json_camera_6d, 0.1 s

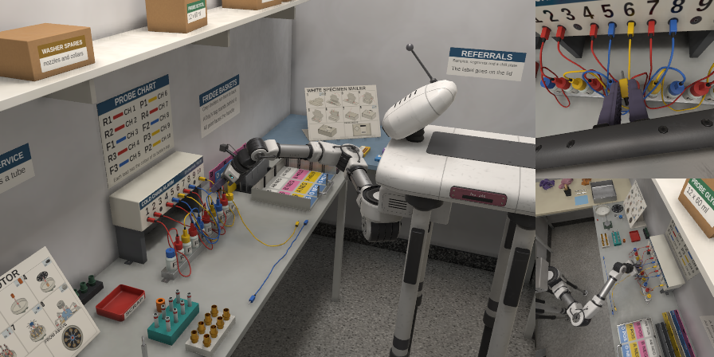R -192 34 1936, -69 60 39, 14 -42 90, 11. Base. Camera 1934, 0 -90 -43
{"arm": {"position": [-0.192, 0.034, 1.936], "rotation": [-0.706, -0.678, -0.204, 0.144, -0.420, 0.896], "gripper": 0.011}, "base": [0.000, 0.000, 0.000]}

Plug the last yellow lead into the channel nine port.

{"arm": {"position": [-0.210, 0.007, 1.992], "rotation": [-0.672, -0.735, -0.091, 0.323, -0.401, 0.857], "gripper": 0.000}, "base": [0.000, 0.000, 0.000]}
